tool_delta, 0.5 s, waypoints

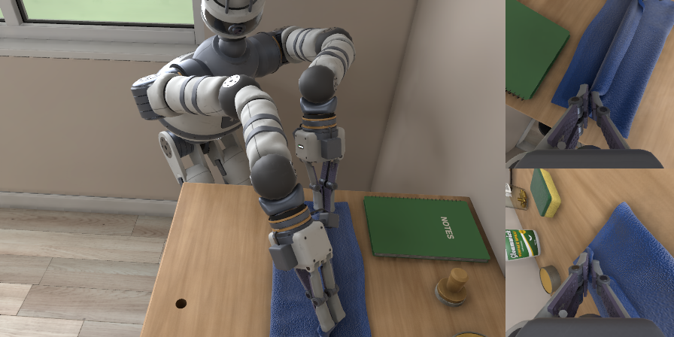R 118 611 360, 37 77 -53, -54 64 55, 4. L 140 610 603, 8 91 -41, -90 -11 -42, 4. Camera 1529, 0 66 76, 100 0 0

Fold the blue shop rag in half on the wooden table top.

R500500500500500500517 L500501499499500500518
